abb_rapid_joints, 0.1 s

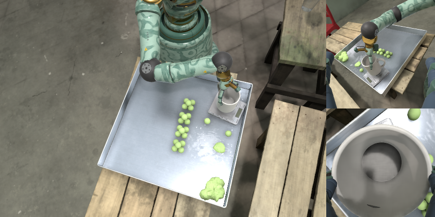R joints 82 31 -61 103 54 -94 137, 522 -72 131, 36 8 -93, 21 -98 0, 72, tips 0 -42 97, 0 42 97. L joints 77 42 2 99 126 -100 46, 406 183 411, -1 -96 -28, -94 10 -33, 83, tips 0 50 96, 0 -49 97. Torso joints 61. Camera 801 -388 982, -39 8 -92, 45 89 -11
T_ROB_R: MoveAbsJ [82.0,31.3,-60.8,103.1,53.5,-93.7,137.1], vmax, fine, tool0;
T_ROB_R: g_MoveTo 72.3;
T_ROB_R: Set_thumb [0.0,-41.5,97.1];
T_ROB_R: Set_index [0.0,41.7,97.1];
T_ROB_L: MoveAbsJ [77.0,42.2,2.0,99.5,125.7,-100.4,45.8], vmax, fine, tool0;
T_ROB_L: g_MoveTo 83.2;
T_ROB_L: Set_thumb [0.0,49.7,96.4];
T_ROB_L: Set_index [0.0,-49.4,96.7];
Set_torso [61.4];

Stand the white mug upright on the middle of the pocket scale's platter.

T_ROB_R: MoveAbsJ [81.4,31.3,-61.0,102.9,53.0,-93.1,137.0], vmax, fine, tool0;
T_ROB_R: g_MoveTo 57.0;
T_ROB_R: Set_thumb [0.0,-6.2,93.9];
T_ROB_R: Set_index [0.0,-10.4,85.2];
